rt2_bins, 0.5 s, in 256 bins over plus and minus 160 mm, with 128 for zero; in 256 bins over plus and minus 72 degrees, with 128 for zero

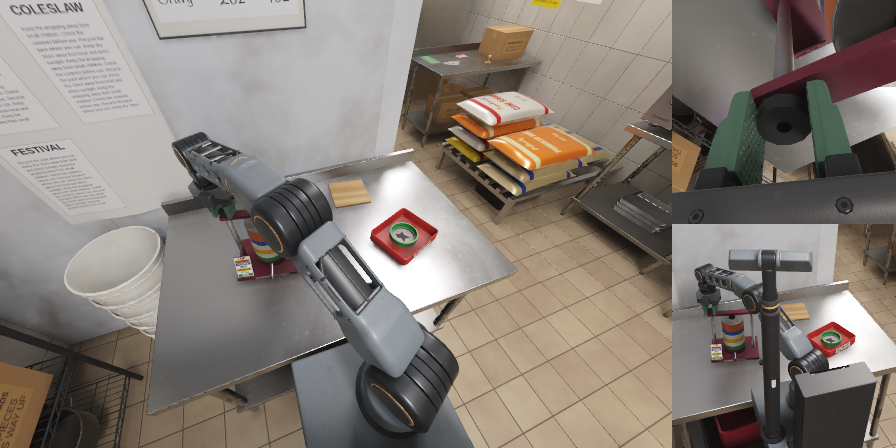R 581 288 249, 0 0 -100, -43 -90 0, 30. Base. Head -18 48. Camera 15 143 747, 63 -21 -75, -31 -95 0

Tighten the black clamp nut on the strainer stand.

0 129 128 128 127 128 23 254 128 128 128 128 128
